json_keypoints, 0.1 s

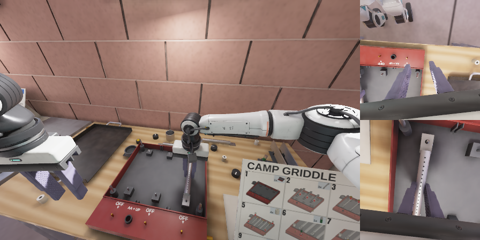R 481 -54 906, -1 -1 -100, 21 98 -1, 21. L 330 270 1064, 0 0 -100, 0 100 0, 47. Base. Camera 160 -3 1379, 85 -3 -52, -3 -100 0
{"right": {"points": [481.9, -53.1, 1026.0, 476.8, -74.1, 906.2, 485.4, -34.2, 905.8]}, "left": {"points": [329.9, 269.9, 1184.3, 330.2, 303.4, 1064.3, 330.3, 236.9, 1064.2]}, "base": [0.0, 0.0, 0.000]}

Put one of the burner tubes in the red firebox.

{"right": {"points": [481.8, -53.2, 1023.0, 479.0, -64.1, 903.1, 483.3, -44.2, 902.9]}, "left": {"points": [329.6, 269.7, 1184.3, 330.2, 303.3, 1064.4, 330.2, 236.8, 1064.2]}}
